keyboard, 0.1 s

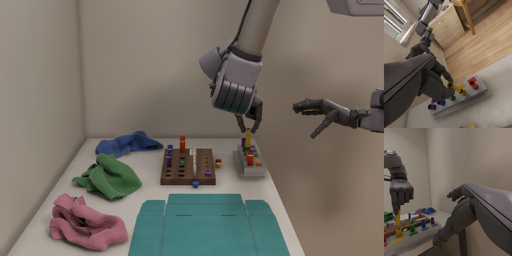R 360 401 1618, -89 44 -6, -36 -62 70, 96, tips 15 -12 123, 26 105 124, 5 106 125, -16 106 122, -40 102 103. L 170 400 1517, 0 100 0, -100 0 -7, 5, tips 14 -32 124, 21 -58 126, 5 -45 63, -12 -43 56, -28 -40 51. Base. Camera 533, 0 25 97, 100 0 0

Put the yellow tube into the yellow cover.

L> f2 x5
